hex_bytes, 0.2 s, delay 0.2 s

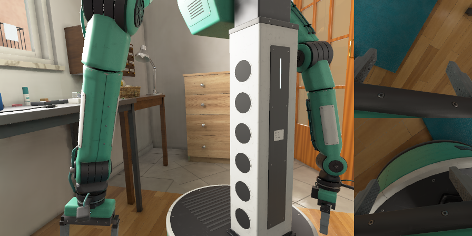R 490 483 628, -9 99 -8, -64 -12 -76, 110. L -246 390 457, -13 99 -6, -99 -13 -5, 110. Camera 806, -1 15 99, 100 5 0

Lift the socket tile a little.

73575C77F7C270661F00072C7FE70689A7E0738000
